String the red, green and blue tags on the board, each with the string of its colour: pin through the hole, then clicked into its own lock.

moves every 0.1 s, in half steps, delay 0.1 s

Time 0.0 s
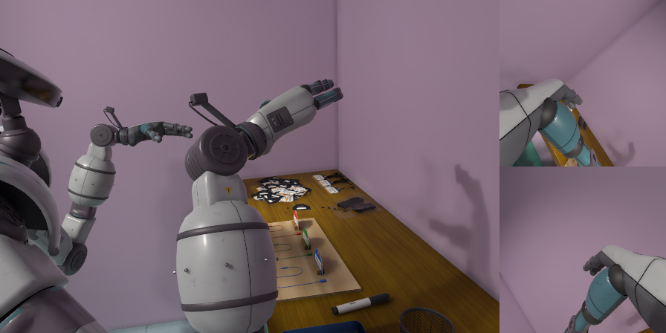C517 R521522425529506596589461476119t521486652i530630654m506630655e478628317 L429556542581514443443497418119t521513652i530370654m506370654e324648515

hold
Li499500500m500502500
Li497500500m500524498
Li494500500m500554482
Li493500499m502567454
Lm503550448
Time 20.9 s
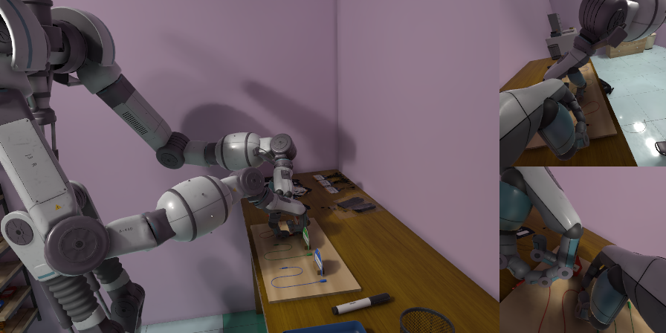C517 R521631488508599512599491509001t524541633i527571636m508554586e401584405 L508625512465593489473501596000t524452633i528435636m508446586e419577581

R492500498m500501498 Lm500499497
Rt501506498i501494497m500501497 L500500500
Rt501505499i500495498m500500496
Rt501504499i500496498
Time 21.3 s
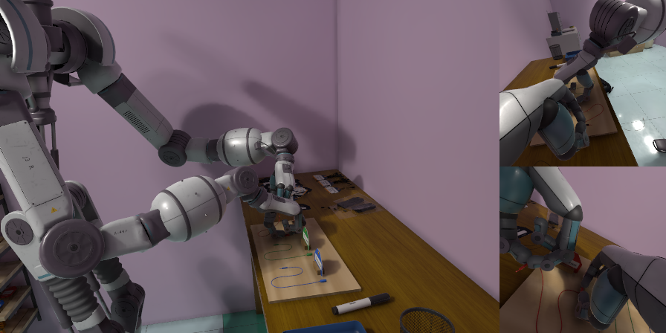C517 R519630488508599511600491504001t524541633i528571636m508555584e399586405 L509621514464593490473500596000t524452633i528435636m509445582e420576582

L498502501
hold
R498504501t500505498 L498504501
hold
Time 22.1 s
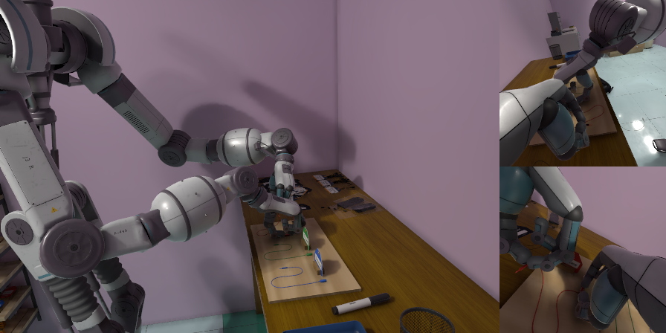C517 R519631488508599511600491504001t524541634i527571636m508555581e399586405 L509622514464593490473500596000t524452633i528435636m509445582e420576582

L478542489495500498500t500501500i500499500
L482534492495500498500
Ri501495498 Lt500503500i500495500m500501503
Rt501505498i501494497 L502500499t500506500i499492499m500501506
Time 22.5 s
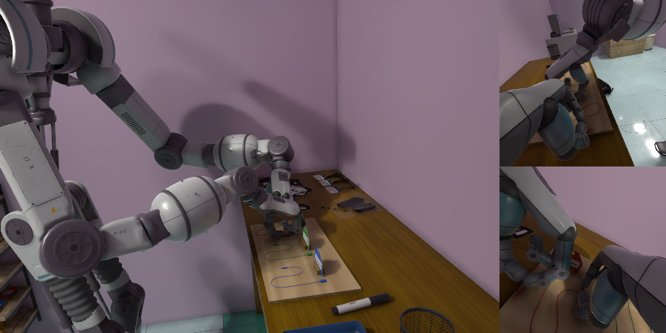C517 R519631488508599511600491504001t524542634i527571636m508555581e399586405 L505628512465593487473503596000t524453633i528434636m509445582e416579581

Rt501504498i501495498 Lt500508500i498490499m500500507
Lt500506500m500500507
Lt500502500
Lm499500503
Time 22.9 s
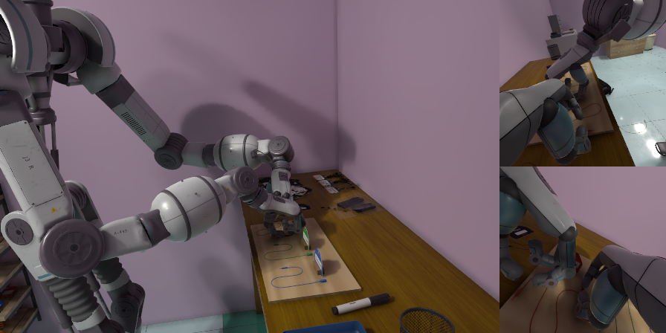C517 R519631488508599511600491504001t524541634i527571636m508555581e399586405 L506628512465593487473503596005t524461633i526424635m509446590e416579581

hold
hold
Lm500500501
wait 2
L494500519500506500500
L490500537500512500500
Rt500505498 L492500532
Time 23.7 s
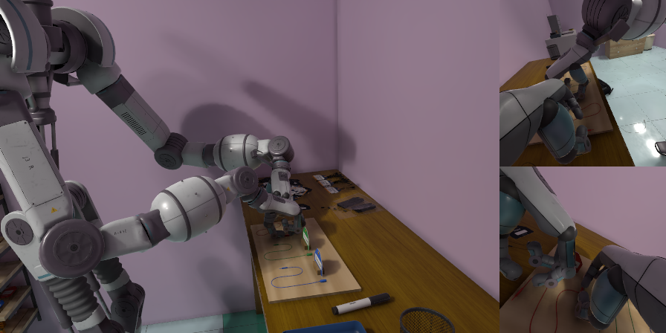C517 R519631488508599511600491504001t524541634i527571636m508555581e399586405 L505628513465593488475503597005t524460633i526423635m508446593e416578582

Rt500504498
hold
R500502500t501505498
hold
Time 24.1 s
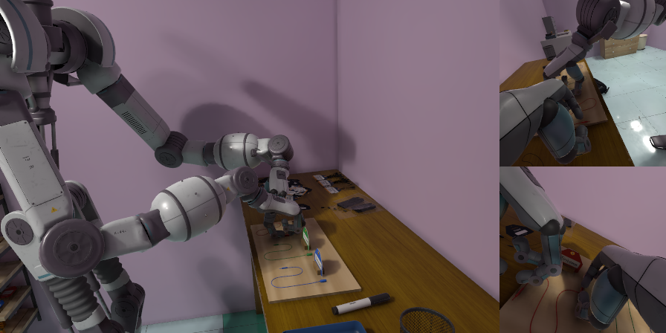C517 R519631488508599511600491504001t524541634i527571636m508555581e399586405 L504628517465593489478504597005t524460633i526423635m508446593e416578584

hold
Rt501506498i501494497m500501499 L502506495
Ri501493497 L501514486
Ri501494497m500501498 L499520480
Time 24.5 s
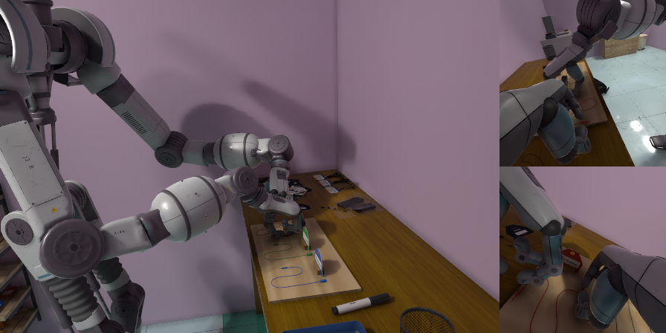C517 R519631488508599511600491504001t524541634i527571636m508555581e399586405 L504628517465593489478503597005t524460633i526423635m508446593e416578584

Ri501493496 L500522482
Rt501507497 L501520488
Rt501508497i502492496 L502516495
L500512500
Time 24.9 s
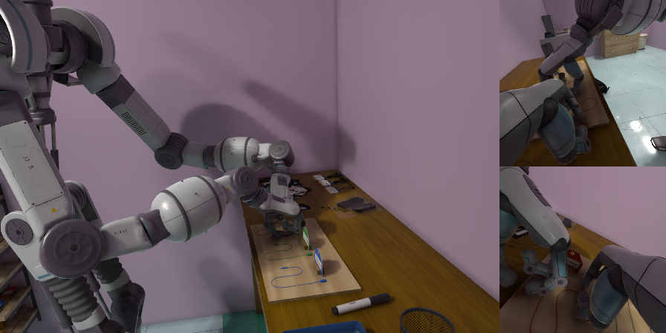C517 R519631488508599511600491504001t524541634i527571636m508556579e399586405 L504632513464593489478503598005t524460633i526423635m508446593e417579581

L500508500
hold
hold
Li500500501
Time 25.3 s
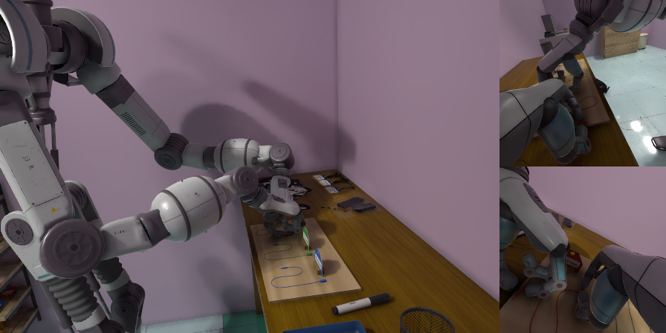C517 R519631488508599511600491504001t524542634i528571636m508556579e399586405 L504634513465593489478504597005t524460633i526424635m508446593e416579581

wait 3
L499504498
L501508497
hold
hold
Li499498502
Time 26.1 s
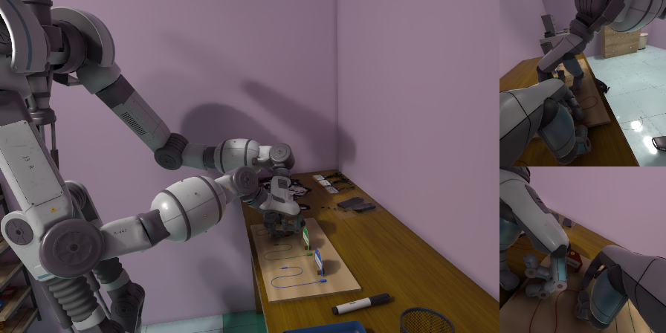C517 R519631488508599511600491504001t524542634i528571636m508556579e399586405 L504634513465593489478504597004t524460633i527425634m508446593e417579580

hold
Li499497502
hold
Lt500497500i500501502
L500506500t500495500i500503501
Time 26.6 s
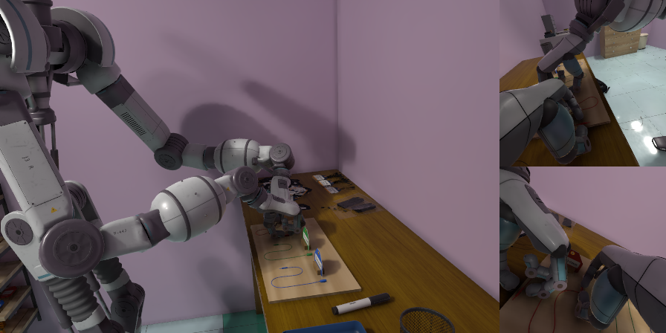C517 R519631488508599511600491504001t524542634i528571636m508556579e399586405 L504634513465593488478504597004t524460633i527425634m508446593e417579580

hold
Lt500496500i500504501
Lt500501500i500504501
hold
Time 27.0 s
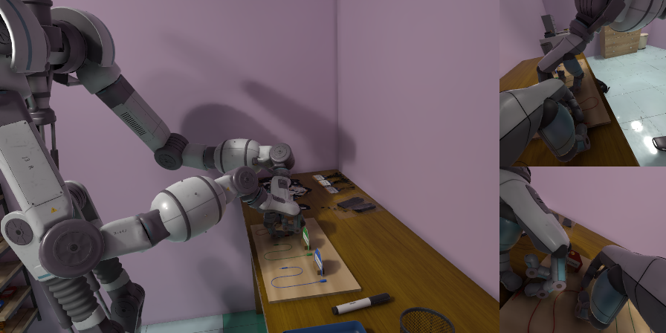C517 R519631488508599511600491504001t524542634i528571636m508556579e399586405 L504634513465593488478504597000t524456634i527429634m508446593e417579580

Li500504501
Li500504501
hold
Lt501496499i500501500m500500499
Lt501493498i501502499m500500496
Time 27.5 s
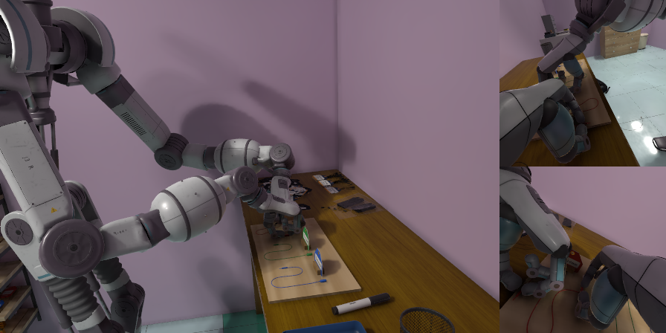C517 R519631488508599511600491504001t524542634i528571636m508556579e399586405 L504634512465593488478504597000t524458633i528434635m508446593e417579580

Lt501491497i501504498
Lm500500496
Li500503499m500500496
Lt501493498i500503499m500500496
